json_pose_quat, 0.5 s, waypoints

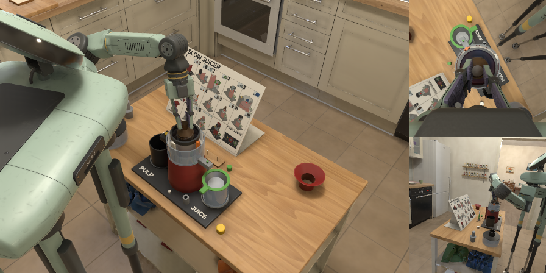R 415 -246 287, -29 -18 -94, -54 84 0, 21. Base. Camera -441 -549 1100, 69 19 -70, 26 -97 -1
{"arm": {"position": [0.415, -0.246, 0.287], "rotation": [0.170, 0.276, -0.945, 0.048], "gripper": 0.021}, "base": [0.000, 0.000, 0.000]}

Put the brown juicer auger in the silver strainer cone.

{"arm": {"position": [0.415, -0.245, 0.262], "rotation": [0.169, 0.276, -0.945, 0.048], "gripper": 0.015}, "base": [0.000, 0.000, -0.001]}
